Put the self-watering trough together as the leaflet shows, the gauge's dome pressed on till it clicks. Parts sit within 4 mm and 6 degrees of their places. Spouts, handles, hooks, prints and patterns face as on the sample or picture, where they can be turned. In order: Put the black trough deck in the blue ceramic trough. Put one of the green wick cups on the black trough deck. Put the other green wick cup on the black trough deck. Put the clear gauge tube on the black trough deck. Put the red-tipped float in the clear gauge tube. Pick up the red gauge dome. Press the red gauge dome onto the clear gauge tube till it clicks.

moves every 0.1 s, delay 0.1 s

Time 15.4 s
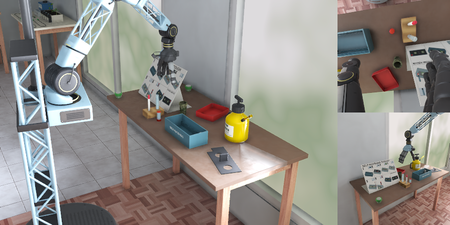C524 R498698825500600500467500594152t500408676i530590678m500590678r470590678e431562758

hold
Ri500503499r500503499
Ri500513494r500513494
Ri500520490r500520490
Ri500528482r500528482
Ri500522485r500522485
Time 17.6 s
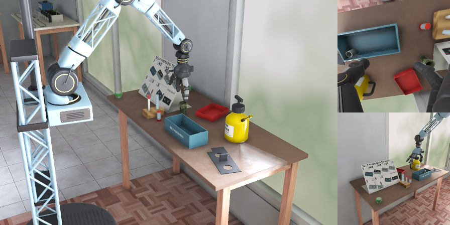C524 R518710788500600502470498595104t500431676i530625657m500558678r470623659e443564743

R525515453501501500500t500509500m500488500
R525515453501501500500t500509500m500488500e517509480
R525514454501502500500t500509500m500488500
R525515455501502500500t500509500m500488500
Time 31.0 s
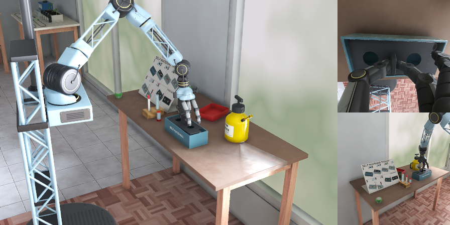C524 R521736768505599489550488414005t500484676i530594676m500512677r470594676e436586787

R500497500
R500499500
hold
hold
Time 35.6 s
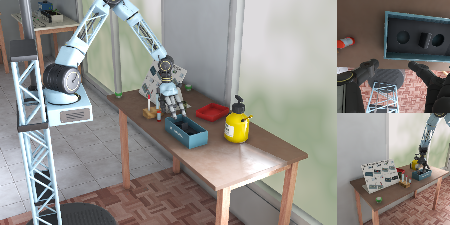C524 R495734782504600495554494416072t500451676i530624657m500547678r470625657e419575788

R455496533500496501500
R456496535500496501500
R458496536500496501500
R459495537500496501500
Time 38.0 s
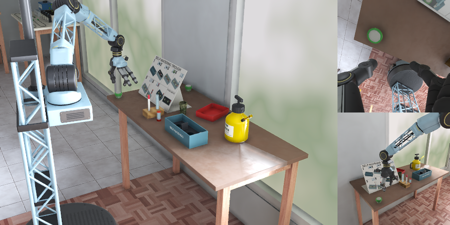C524 R416730891503600497579496439076t500449676i530625657m500548678r470624657e358596817

R494521528502498500500
R496523522
R498524515501499500500
R499524509
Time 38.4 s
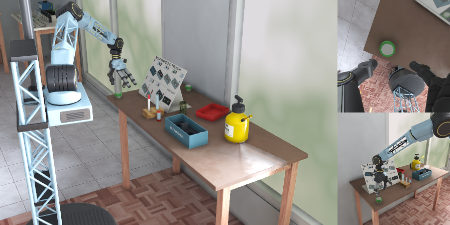C524 R412739906503600497581496442076t500449676i530625657m500548678r470624657e360607824

R499518504
R499512501
R500505500
hold
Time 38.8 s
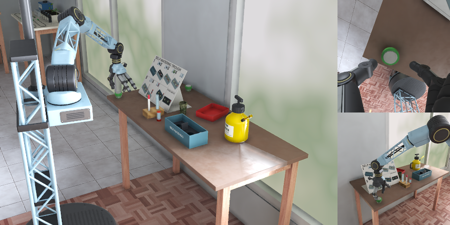C524 R412747908503600498582496442076t500449676i530625657m500548678r470624657e361614827

hold
hold
hold
R499503502t500502500m500498500
R499507504500500501500t500505500m500495500
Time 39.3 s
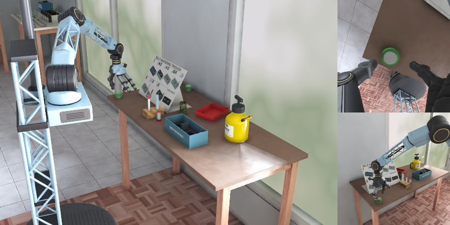C524 R412748908503600498582497442076t500449676i530625657m500548678r470624657e361614827

R499511505
R500513504t500505500m500495500
R499511502t500505500m500495500
R499507500t500505500m500495500
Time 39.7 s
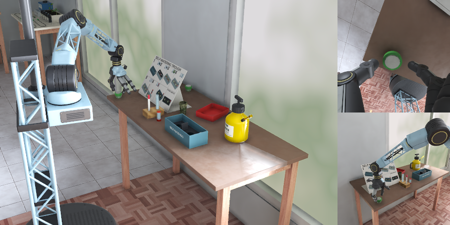C524 R411752910502600498582497442067t500453676i530625657m500544678r470624657e362618828

R500503500t500505500m500495500
Rt500505500m500495500
Rt500505500m500495500
Rt500505500m500495500
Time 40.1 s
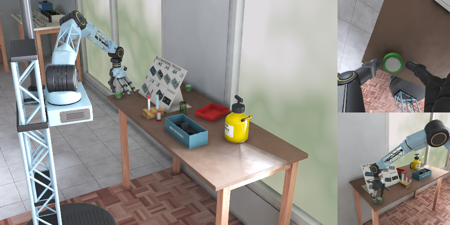C524 R411754911502600498582497442057t500458676i530625657m500538678r470624657e362619829

Rt500505500m500495500
Rt500505500m500495500
Rt500501500m500499500
Rt500503499i500498502m500495499
Rt500506498i500494505m500490497r500496504
Rt500509498i500493506m500486497r500491507
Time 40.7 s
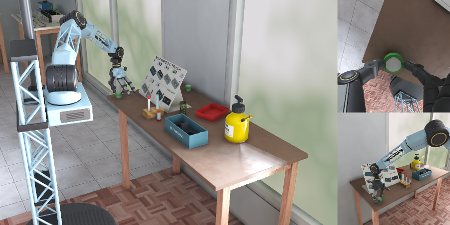C524 R411754911502600498582497442048t500463676i530624657m500534678r470624657e362619829

Ri500492506m500487497r500490508
Rt500509498i500492506m500486497r500491507
Ri500505496r500502498
Ri500505496r500502498
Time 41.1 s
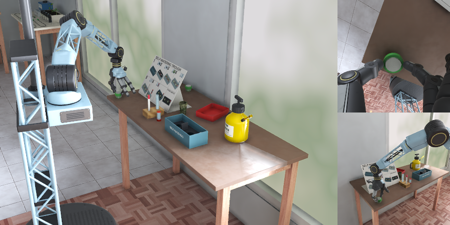C524 R411754911502600498582497442045t500464676i530616664m500532678r470611668e362619829

Rr500502498
Ri500505495
Ri500504497r500503498
Ri500502498r500503498
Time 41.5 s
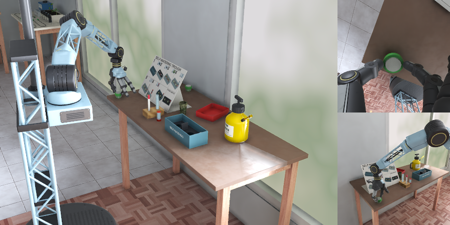C524 R411754911502600498582497442045t500464676i530621660m500532678r470607671e362619829

Ri500501500r500503498
hold
hold
hold
R500493499
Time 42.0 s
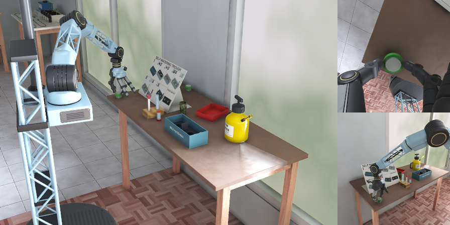C524 R411754911502600498582497442045t500464676i530624657m500532678r470607671e362619829

R501485499e495492497
R502477498
R503473497
R505471495
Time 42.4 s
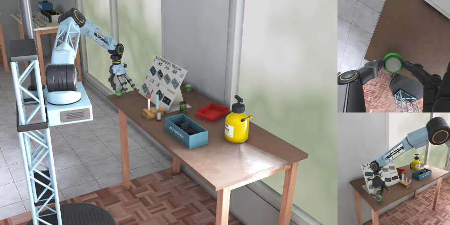C524 R412747910502600498582497442045t500464676i530624657m500532678r470607671e361616828

R508470493
R512469490500499500500
R516470486
R518472483499499500500
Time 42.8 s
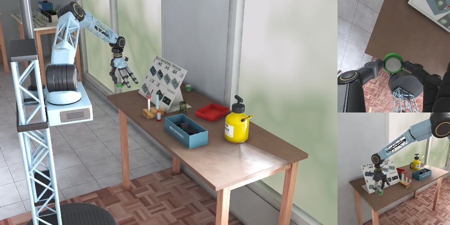C524 R416734907502600499582497443045t500464676i530624658m500532678r470607671e362606824

R520476481499498500500
R522479479
R524482477500498500500
R525483476e509483489
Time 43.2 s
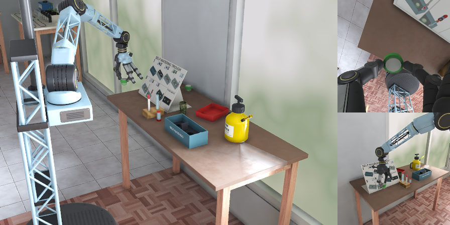C524 R425724898502600498583497445045t500464676i530624658m500532678r470607671e365597818

R526486474500498500500e509484490
R528487471
R531487468499498500500
R534490464499498500500
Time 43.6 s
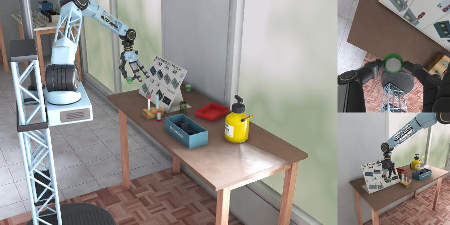C524 R436718887502600499585498447045t500464676i530624658m500532678r470607671e370589813

R537491462500498500500
R538493460500498500500
R537494458499498500500
R537497458499498500500e519488487
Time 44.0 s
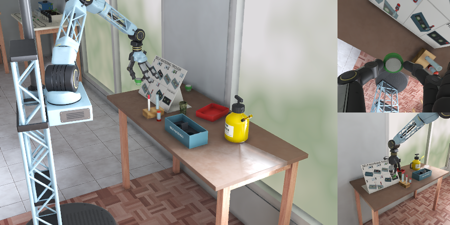C524 R452715870502600499586498450045t500464676i530624658m500532678r470607671e379581807

R536498457500498500500e520490488
R536499457500498500500
R536500456500498500500
R535502456499497500500
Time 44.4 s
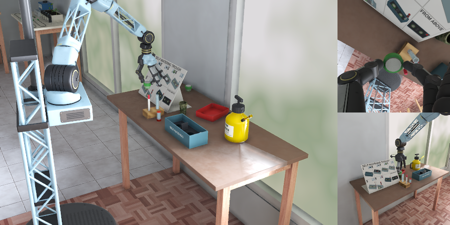C524 R467714852502600499588498453045t500464676i530624658m500532678r470607671e388576801

R534502456499497499500
R533503455500498499500
R533503455500498500500
R533504454500498500500e524497488
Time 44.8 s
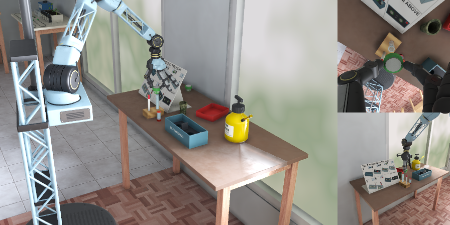C524 R482716833502600499590497456045t500464676i530624658m500532678r470607671e399572795

R532506454500498500500
R530506454500498500500
R531505453500498500500
R530505453499498499500
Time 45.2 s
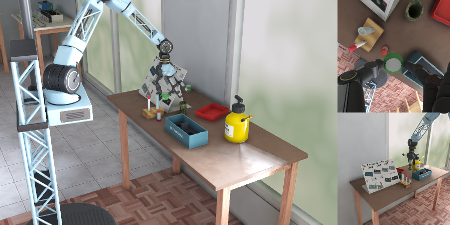C524 R495718813502600499591498459045t500464676i530624658m500532678r470607671e410571789

R529505453499498499500
R529505453500498500500
R529505452500498500500e527502482
R528506451500498500500e525503483
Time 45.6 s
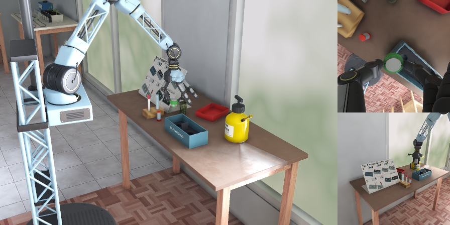C524 R508720793502600499593498462045t500464676i530624658m500532678r470607671e422571782

R527506451500498499500e526503482
R527506450500498499500e527503480
R526506451500498500500e526504479
R523509455500498500500
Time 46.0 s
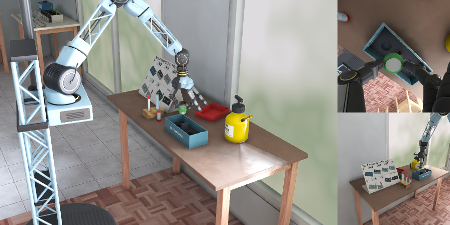C524 R520723772502600499594497465045t500464676i530624658m500532678r470607671e434572774

R521511459
R516514468
R510517477
R505516488
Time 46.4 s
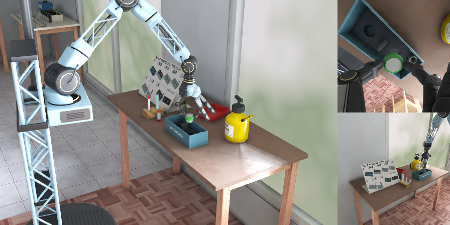C524 R528729756502600499594498467045t500464676i530624658m500532678r470607671e445575766

R503511495
hold
R500501500
hold
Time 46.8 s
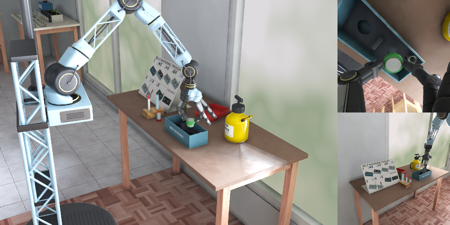C524 R529733754502600499594498467045t500464676i530624658m500532678r470607671e449578764

hold
R499505499499499500500
R499511499498499501500
R499517500498500501500
R500520500
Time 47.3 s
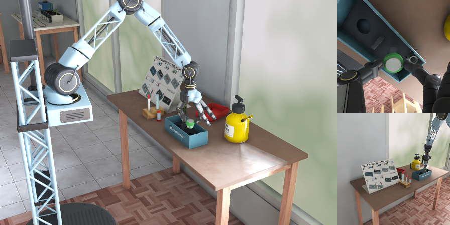C524 R528735754502600498595497468045t500464676i530624658m500532678r470607671e449580765

R499523499
R500523500500500500500
R500522500
R500518500
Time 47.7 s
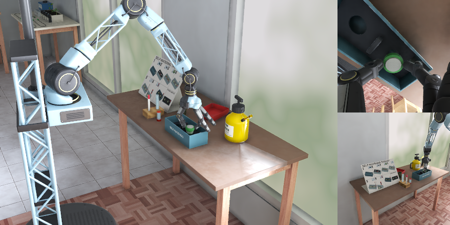C524 R528744754501600497594498467045t500464676i530624658m500532678r470607671e454586767

R499513500500500500500
R499509500i500502498r500502498
Rr500502498
Rr500502498
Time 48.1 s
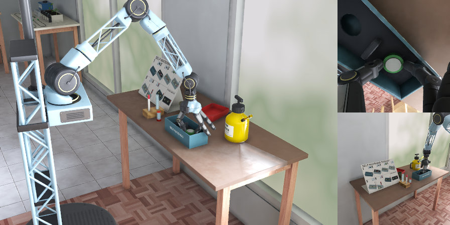C524 R528750754502600496594497467045t500464676i530624657m500532678r470610669e457589768

R500503501r500502498
hold
Rt500507499m500490498r500502499
R499502500t500502499m500497499r500501499
